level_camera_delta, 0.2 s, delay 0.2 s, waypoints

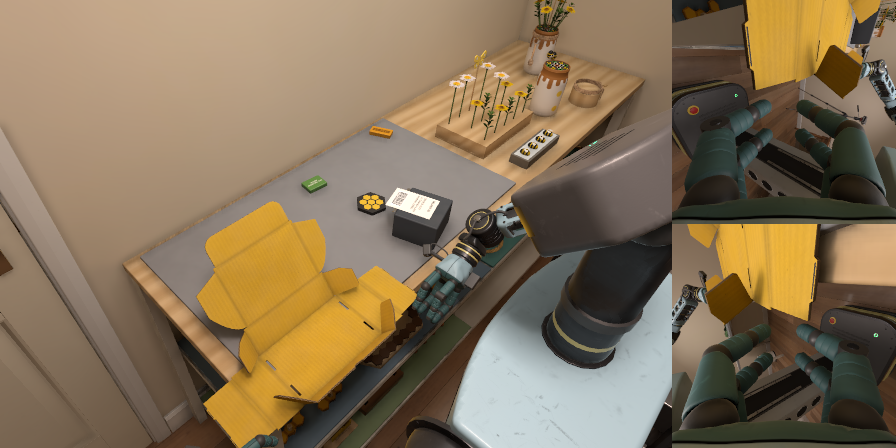R 196 828 608, -59 53 -61, 37 85 37, 26, tips 19 -21 131, 19 21 131, -19 20 131, -19 -21 131. L -101 826 303, 60 53 60, 37 -85 38, 25, tips 19 21 131, 19 -21 131, -19 -21 131, -19 21 131. Base. Camera 846, 0 69 73, 100 0 0

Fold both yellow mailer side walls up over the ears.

R500504500498500503501t500500500i500500500m500500500r500500500 L500504500503500498501t500500500i500500500m500499500r500500500 B500500500
